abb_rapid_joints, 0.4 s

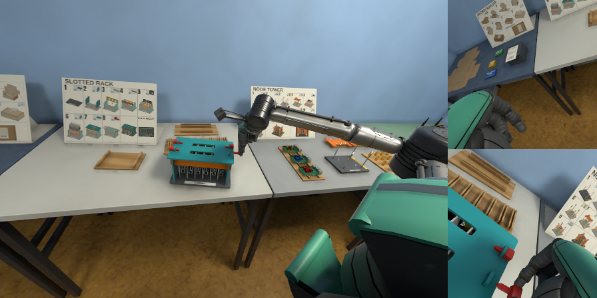R joints 105 93 -97 119 55 -76 71, 460 -457 955, 0 0 -100, 75 -66 0, 4, tips 16 33 124, 18 58 126, 6 45 63, -10 43 56, -22 42 51. L joints 96 101 -55 129 95 -84 30, 376 358 1126, -1 -1 -100, -100 0 1, 19, tips 15 -23 124, 15 -71 125, 7 -43 74, -10 -40 66, -21 -39 60. Torso joints 235. Base. Head -40 29. Camera 130 -59 1304, 60 -57 -57, -64 -76 9
T_ROB_R: MoveAbsJ [104.8,93.0,-97.2,118.6,54.9,-76.4,71.0], vmax, fine, tool0;
T_ROB_R: g_MoveTo 3.6;
T_ROB_R: Set_thumb [15.6,32.8,124.4];
T_ROB_R: Set_index [17.6,58.0,125.6];
T_ROB_R: Set_middle [6.4,44.8,62.6];
T_ROB_R: Set_ring [-10.0,43.3,55.7];
T_ROB_R: Set_little [-22.0,42.0,50.9];
T_ROB_L: MoveAbsJ [96.4,101.3,-54.6,129.2,94.6,-84.2,30.1], vmax, fine, tool0;
T_ROB_L: g_MoveTo 19.0;
T_ROB_L: Set_thumb [15.1,-23.1,124.2];
T_ROB_L: Set_index [14.8,-71.1,125.1];
T_ROB_L: Set_middle [6.5,-43.1,74.0];
T_ROB_L: Set_ring [-9.6,-40.2,65.7];
T_ROB_L: Set_little [-21.3,-39.4,59.5];
Set_torso [234.9];
Set_base [0.0,0.0,0.0];
Set_head [-40.1,28.7];

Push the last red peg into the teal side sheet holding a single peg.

T_ROB_R: MoveAbsJ [104.3,92.2,-97.5,118.2,54.4,-76.6,72.5], vmax, fine, tool0;
T_ROB_R: g_MoveTo 0.0;
T_ROB_R: Set_thumb [18.2,50.7,118.6];
T_ROB_R: Set_index [19.0,41.6,119.0];
T_ROB_R: Set_middle [6.4,44.8,62.5];
T_ROB_R: Set_ring [-10.1,43.6,55.4];
T_ROB_R: Set_little [-21.5,41.7,50.9];
T_ROB_L: g_MoveTo 19.2;
T_ROB_L: Set_thumb [15.2,-24.0,124.0];
T_ROB_L: Set_index [14.7,-70.8,125.0];
T_ROB_L: Set_middle [6.5,-43.5,73.7];
T_ROB_L: Set_ring [-9.6,-40.4,65.7];
T_ROB_L: Set_little [-21.4,-39.5,59.6];
Set_base [-0.3,0.1,0.0];
Set_head [-40.0,28.7];
